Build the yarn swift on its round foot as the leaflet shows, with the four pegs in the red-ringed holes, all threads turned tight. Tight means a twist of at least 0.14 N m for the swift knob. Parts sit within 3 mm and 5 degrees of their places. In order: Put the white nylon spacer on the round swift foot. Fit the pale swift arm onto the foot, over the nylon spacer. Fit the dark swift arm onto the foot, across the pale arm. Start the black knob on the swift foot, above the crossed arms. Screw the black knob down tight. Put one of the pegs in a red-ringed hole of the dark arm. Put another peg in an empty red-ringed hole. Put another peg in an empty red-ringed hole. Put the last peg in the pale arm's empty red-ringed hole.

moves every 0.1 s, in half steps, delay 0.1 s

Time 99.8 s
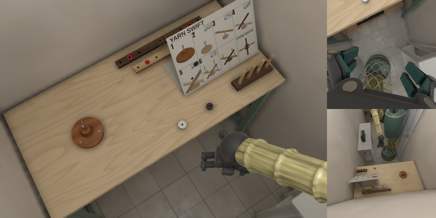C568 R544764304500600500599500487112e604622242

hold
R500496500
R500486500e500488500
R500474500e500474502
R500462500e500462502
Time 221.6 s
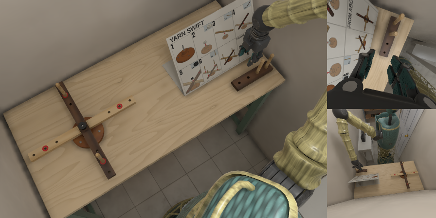C568 R583776418499600499552500415045e615621355

R580528520e490512521
R552534514e487516528
R523534506e488516526
R506520501e490510518
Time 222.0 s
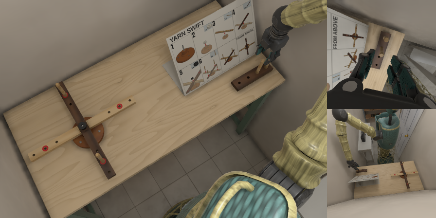C568 R600782422499600500552500415045e615624358

R497504499e493502507
Re494500502
R499498498
R500504500500502500495
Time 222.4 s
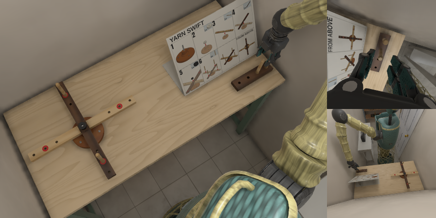C568 R601785422500600500552500415045e614625360

R498522501
R496544500500500500487
R496564500
R497574499e489544553
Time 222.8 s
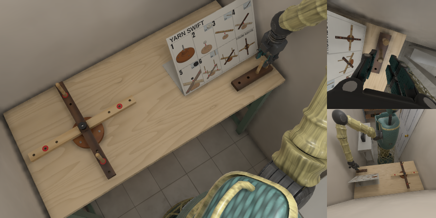C568 R601790423500600500551500414032e613628364

R497562499e492540543
R499540498e494526528
R499516498e497512514
R499502498e500504504
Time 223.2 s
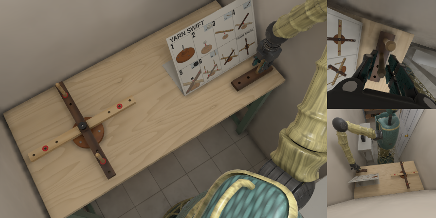C568 R600804423500600500551500414031e611636374

R499498498
R499500498500500500479
hold
hold
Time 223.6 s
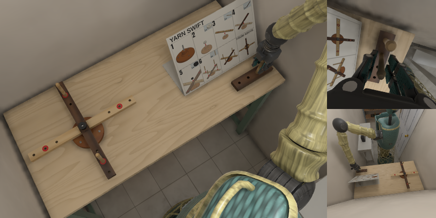C568 R600804423500600500551500414031e611637374

hold
hold
hold
hold
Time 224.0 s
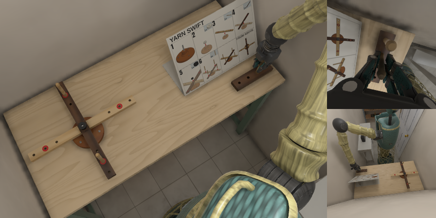C568 R600804423500600500551500414011e611637374

hold
hold
hold
R500476500
R497454499
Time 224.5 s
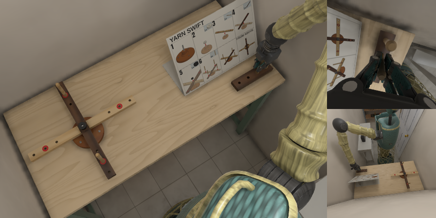C568 R600804423500600500551500414010e611637374

R483444492e498462463
R463446486e483462466
R435456480e458464475
R413468475e439468482
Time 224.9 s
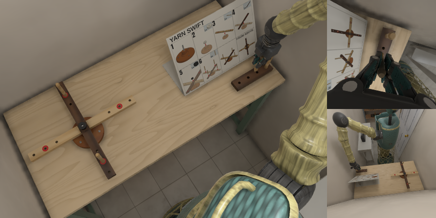C568 R595792421500600500551500414010e609629367

R401476471500498500500e430472488
R398482468e428478492
R400486467500498500500e428482492
R400486469e431484489
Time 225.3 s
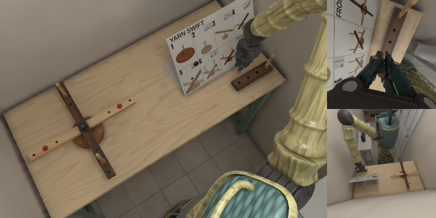C568 R573788414501600500552500415010e594623364

R400486469
R400486469498498501500
R398486468
R398486468499498503500
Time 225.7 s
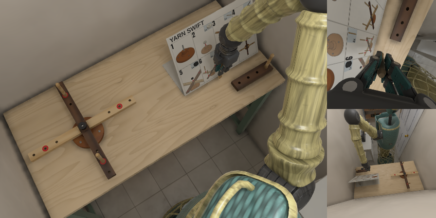C568 R552785408501600500553499415010e577619361

R398486471e443492482
R398486471e445494481
R398486471501498502500e442494480
R400486469
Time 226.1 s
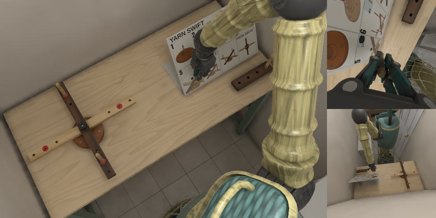C568 R529782401501600500554500416010e562617356

R400486469498498501500
R400486469
R398486471
R398486471501498502500e449502476
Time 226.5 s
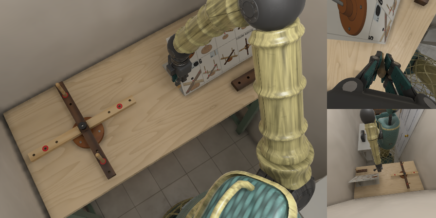C568 R507779394501600500555499416010e547616351

R400486469e452504476
R401484471499498503500
R400484469
R401486471
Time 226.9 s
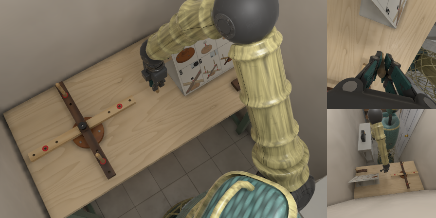C568 R485776388501600500556500417010e534617344

R400488469500498500500
R400488469e450512478
R400492469e452516481
R405500471
